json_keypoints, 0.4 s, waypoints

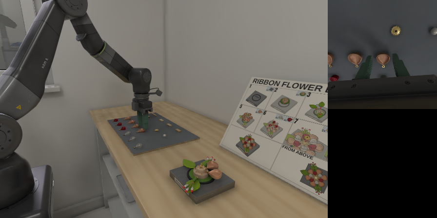R 549 182 40, 0 0 -100, 9 -100 0, 43. Base. Camera 247 -601 346, 45 85 -27, 88 -47 -1
{"arm": {"points": [549.5, 181.8, 159.8, 546.5, 213.9, 39.9, 552.3, 150.7, 39.6]}, "base": [0.0, 0.0, 0.000]}

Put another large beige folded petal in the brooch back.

{"arm": {"points": [549.7, 179.8, 142.7, 548.1, 211.8, 22.8, 550.6, 148.5, 22.6]}, "base": [0.0, -0.2, 0.000]}
